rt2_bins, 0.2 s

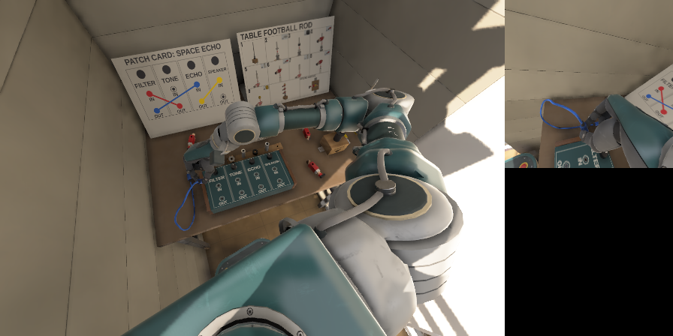R 366 -12 911, -25 27 -93, 70 71 2, 1, tips 17 36 124, 16 59 126, 6 45 63, -10 43 56, -22 42 51. Head -30 63. Camera 108 -35 1397, 39 -22 -89, -50 -87 0

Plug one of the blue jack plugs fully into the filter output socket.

0 113 116 122 147 146 119 255 128 128 128 128 128 128 128 128 128 128 128 128 128 128 128 128 128
